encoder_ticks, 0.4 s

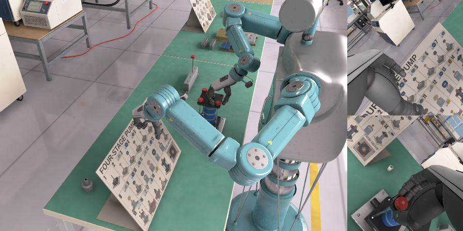R joints 106 15 -111 137 48 -86 118, 340 -18 986, 0 0 -100, 98 20 0, 31, tips 13 25 123, 23 70 125, 6 70 125. L joints 64 70 -36 96 88 -77 2, 506 386 1108, -5 -13 -99, -94 34 0, 44, tips 15 -6 124, 15 -87 125, 6 -44 74. Torso joints 336. Base. Camera 191 1106 1783, 24 -75 -62, -95 -30 0
3253,2214,785,3607,2599,1067,3388,31,13,25,123,23,70,125,6,70,125,2775,2844,1633,3138,3052,1175,2075,44,15,-6,124,15,-87,125,6,-44,74,336,0,0,2048

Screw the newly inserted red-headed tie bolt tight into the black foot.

3258,2222,785,3612,2597,1080,3370,30,15,24,124,24,70,125,6,69,126,2775,2844,1633,3138,3052,1175,2075,44,15,-6,124,15,-87,125,6,-43,74,336,0,0,2048
